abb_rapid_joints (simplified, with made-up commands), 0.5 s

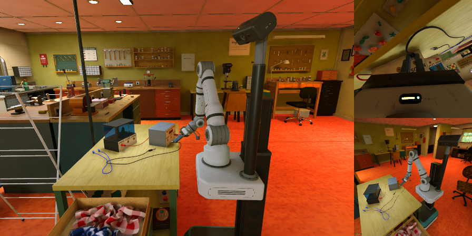R joints 76 27 142 94 47 -138, 306 -310 46, 75 1 -66, 29 90 34, 12. Torso joints 490. Base. Camera 224 998 569, 5 -96 -26, -100 -5 -1
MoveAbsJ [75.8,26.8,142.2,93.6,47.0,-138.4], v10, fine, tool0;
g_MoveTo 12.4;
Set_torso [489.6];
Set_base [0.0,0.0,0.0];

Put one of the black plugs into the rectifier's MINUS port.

MoveAbsJ [74.8,25.9,142.2,94.1,47.1,-137.6], v20, fine, tool0;
g_MoveTo 0.0;
Set_base [-0.1,0.0,0.0];
